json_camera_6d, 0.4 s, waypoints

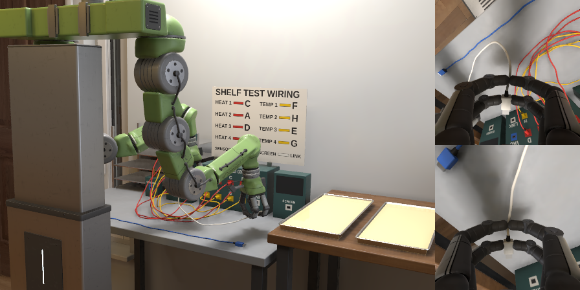R 130 254 1700, 9 98 20, -45 -14 88, 0, tips 19 -6 130, 18 8 131, -18 15 129, -18 -13 130. L -87 146 1748, 10 97 20, -45 -13 88, 0, tips 18 9 130, 18 -5 131, -18 -16 129, -18 12 130. Base. Camera 1351, 1 -99 -14
{"right": {"position": [0.130, 0.254, 1.700], "rotation": [-0.887, 0.173, -0.429, -0.453, -0.137, 0.881], "gripper": 0.000, "thumb": [0.019, -0.006, 0.130], "index": [0.018, 0.008, 0.131], "middle": [-0.018, 0.015, 0.129], "ring": [-0.018, -0.013, 0.130]}, "left": {"position": [-0.087, 0.146, 1.748], "rotation": [-0.887, 0.183, -0.425, -0.450, -0.134, 0.883], "gripper": 0.000, "thumb": [0.018, 0.009, 0.130], "index": [0.018, -0.005, 0.131], "middle": [-0.018, -0.016, 0.129], "ring": [-0.018, 0.012, 0.130]}, "base": [0.000, 0.000, 0.000]}

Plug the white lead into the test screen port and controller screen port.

{"right": {"position": [0.131, 0.255, 1.700], "rotation": [-0.887, 0.172, -0.429, -0.453, -0.137, 0.881], "gripper": 0.000, "thumb": [0.019, 0.002, 0.124], "index": [0.018, -0.007, 0.121], "middle": [-0.018, 0.003, 0.123], "ring": [-0.018, -0.001, 0.123]}, "left": {"position": [-0.087, 0.147, 1.748], "rotation": [-0.887, 0.178, -0.426, -0.450, -0.134, 0.883], "gripper": 0.000, "thumb": [0.018, 0.000, 0.125], "index": [0.018, 0.010, 0.121], "middle": [-0.018, -0.003, 0.123], "ring": [-0.018, -0.001, 0.122]}, "base": [0.078, -0.050, 0.000]}
